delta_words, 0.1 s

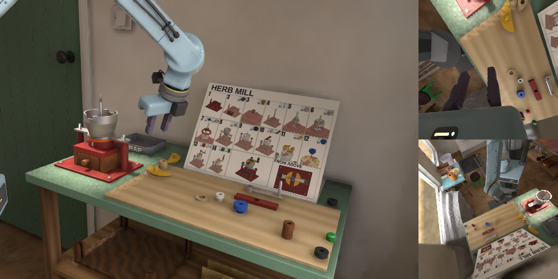R -99 232 814, -26 93 27, 70 -1 71, 35. Base. Camera 429, 2 30 95, 100 -7 0

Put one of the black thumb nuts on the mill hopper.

R right 34 down 8 near 25 tipaway 1 cw 9 tipleft 1 B500500500
